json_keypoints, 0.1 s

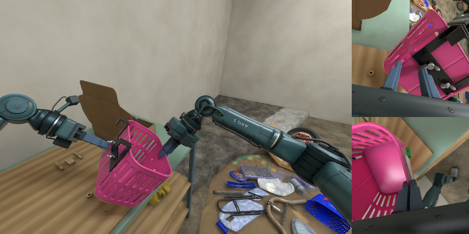R 481 -18 164, -15 68 -72, 14 -71 -69, 2. L 497 167 211, 14 -71 -69, -70 -56 43, 34. Base. Camera 120 -12 501, 87 -12 -48, -13 -99 0
{"right": {"points": [498.7, -99.0, 250.2, 479.5, -9.7, 171.6, 482.5, -25.4, 156.1]}, "left": {"points": [480.3, 252.3, 294.0, 478.4, 152.2, 222.6, 516.2, 182.6, 199.3]}, "base": [0.0, 0.0, 0.000]}

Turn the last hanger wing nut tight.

{"right": {"points": [498.6, -100.0, 249.8, 478.4, -10.7, 171.6, 481.3, -24.6, 157.5]}, "left": {"points": [491.4, 244.9, 303.8, 491.4, 144.4, 232.8, 526.9, 176.2, 208.1]}}
